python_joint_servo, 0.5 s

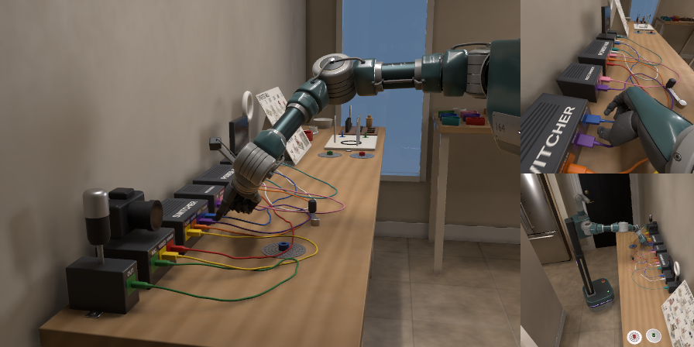R joints 89 30 -121 75 -122 91 3, 649 -296 54, 52 -25 -82, -45 -90 0, 13, tips 15 26 124, 16 66 125, 6 44 74, -10 40 66, -22 39 59. Torso joints 741. Base. Camera 697 1005 454, -11 -97 -23, -99 11 -2
arm.servo_j([1.560, 0.519, -2.118, 1.307, -2.122, 1.581, 0.051])
arm.gripper.move(0.013)
arm.move_thumb(0.015, 0.026, 0.124)
arm.move_index(0.016, 0.066, 0.125)
arm.move_middle(0.006, 0.044, 0.074)
arm.move_ring(-0.010, 0.040, 0.066)
arm.move_little(-0.022, 0.039, 0.059)
torso.move(0.741)
base.move(0.000, 0.000, 0.000)

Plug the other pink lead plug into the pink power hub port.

arm.servo_j([1.557, 0.515, -2.117, 1.297, -2.123, 1.577, 0.048])
arm.gripper.move(0.005)
arm.move_thumb(0.015, 0.032, 0.124)
arm.move_index(0.016, 0.062, 0.125)
arm.move_middle(0.006, 0.044, 0.075)
arm.move_little(-0.021, 0.039, 0.060)
